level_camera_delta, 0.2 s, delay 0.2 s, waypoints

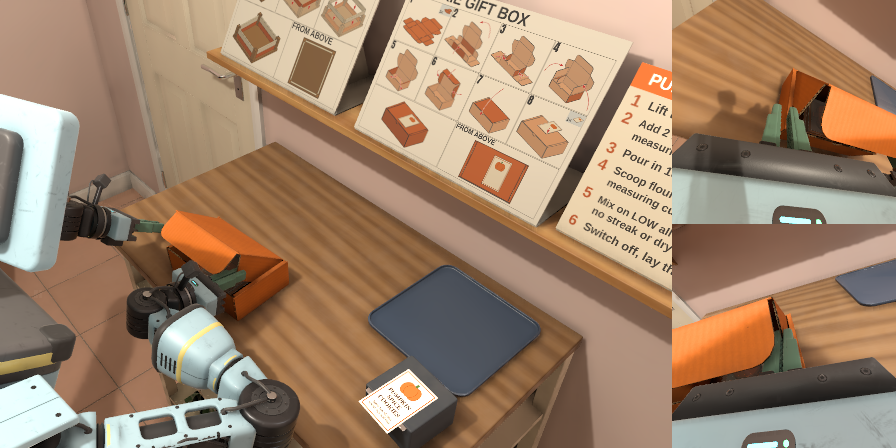R -201 847 881, 68 21 70, 70 6 -71, 2. L -400 835 1021, 65 54 54, 73 -22 -65, 10. Base. Camera 1815, 0 63 78, 100 0 0

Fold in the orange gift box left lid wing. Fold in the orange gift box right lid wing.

R501500500499500501498 L517501519446516530490 B501500500
